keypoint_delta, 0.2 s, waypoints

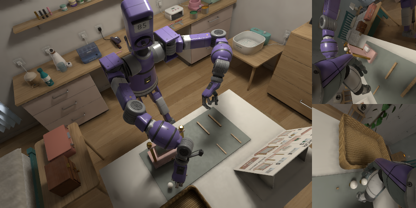R -30 985 339, -19 95 26, -22 21 -95, 50, tips 15 14 124, 24 79 125, 7 80 125, -10 40 66. L 196 856 685, 24 88 -40, 91 -7 40, 34, tips 15 -22 125, 24 -71 126, 7 -71 125, -10 -40 66. Base. Camera 1087, -12 75 65, 99 15 0

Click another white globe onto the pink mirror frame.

R502523499492501498497500497t500500500i500500500r500500500 L501498499494501500502501504t500500500i500500500r500499500 B500500500
